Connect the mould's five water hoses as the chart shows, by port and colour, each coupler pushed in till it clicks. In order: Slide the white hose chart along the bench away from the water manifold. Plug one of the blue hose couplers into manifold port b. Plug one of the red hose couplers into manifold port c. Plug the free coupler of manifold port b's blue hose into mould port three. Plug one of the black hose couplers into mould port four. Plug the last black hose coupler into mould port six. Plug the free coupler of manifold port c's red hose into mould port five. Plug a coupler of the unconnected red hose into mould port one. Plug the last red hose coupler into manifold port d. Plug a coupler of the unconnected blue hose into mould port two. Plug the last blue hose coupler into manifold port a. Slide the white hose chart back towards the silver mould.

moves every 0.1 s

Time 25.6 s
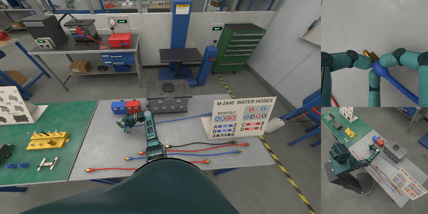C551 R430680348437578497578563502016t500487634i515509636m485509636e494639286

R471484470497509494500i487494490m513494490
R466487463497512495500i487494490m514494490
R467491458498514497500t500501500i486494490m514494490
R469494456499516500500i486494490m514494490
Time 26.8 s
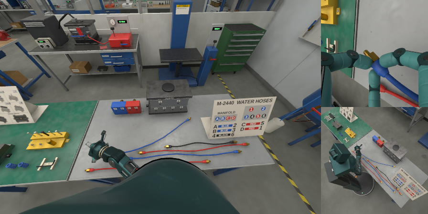C551 R400671305435571526564570467015t500487635i515509636m485509636e501650246

R506502529501506505500i486496490m514495490
R514501544503513508500i486496489m514495490
R519501549503518510500i486496489m514495490
R519502546503519509500i486496489m514495490
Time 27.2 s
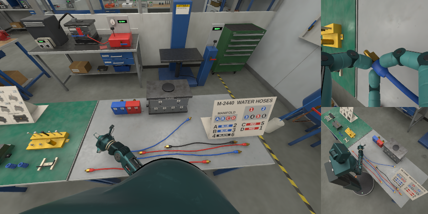C551 R404671319433565536552576461015t500487635i515509636m485509636e500650247

R517501542503519508500t500500501i486496490m514496490
R515500538502519506500i485496490m514496490
R515501536500518505500i485496490m514496490
R515502536499519504500i485496490m514496490
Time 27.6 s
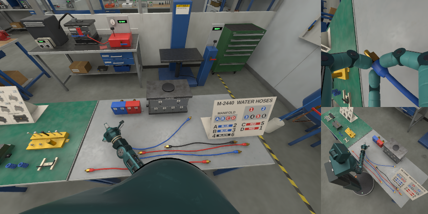C551 R412671339439555557528582451016t500487635i515509636m485509636e498650250

R517501541498522503500i485496489m515496489
R519502546496525503500i485496489m515496489
R519506547492527502500t500499501i485496489m515496490
R517511543489527502500i485496489m515496490
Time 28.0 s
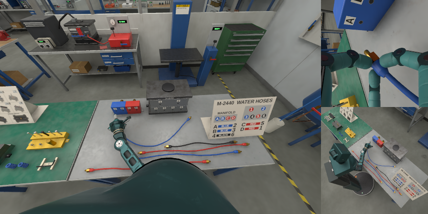C551 R420672359460557572504579439016t500487635i515509636m485509636e489648259

R513513537488523501500i485496489m515496490
R510513530489518501500i485496489m515496489
R506510521493511500500i485496489m515496489
R502506512497505500500i485496489m515496489
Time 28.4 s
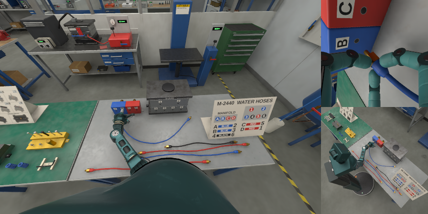C551 R426678372478567571485569430016t500486636i515509636m485509636e480643270

R500502506i485496489m515496489
R500500502i485496489m515496490
Ri485496489m515496490
Ri485496489m515496490
Ri485496489m515496490
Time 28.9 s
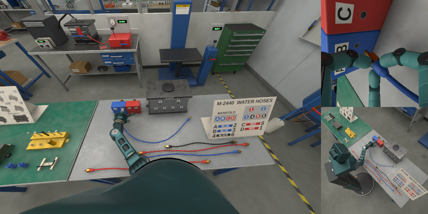C551 R426679374479568571484569429016t500486636i515509636m485509636e479642272

R498498505i485496489m515496490
R497497511i485496489m515496490
R497497511i485497489m515496490
R499499508i485497489m515496490
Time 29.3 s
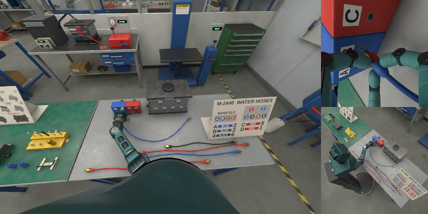C551 R425678377479568571484569429016t500486636i515509636m485509636e477640275

R500499505i485497489m515496490
R500499504i485497489m515496490
R500500504i485497489m515496490
R499500505i485497489m515496490
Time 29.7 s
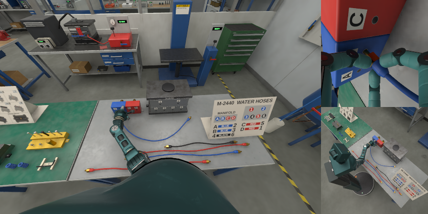C551 R424678379479568571484569429016t500486636i515509636m485509636e476639277

R499500504i485497489m515497490
Ri485497489m515497490
Ri485497489m515497490
Ri485497489m515497490
Ri484496489m516496489
R500500501503501500500i484496489m516496489
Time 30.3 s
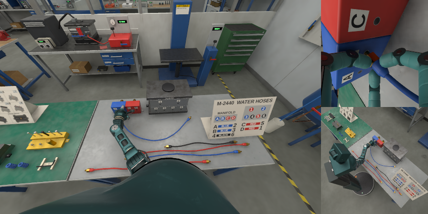C551 R424678380479568571484569429016t500486636i515509636m485509636e475638278

R500501502507502500500i484496488m516496489
R499501502509503501500i484496488m516496489
R498500503509502501500i484496488m516496489
R498499507506501501500i484496489m516497489
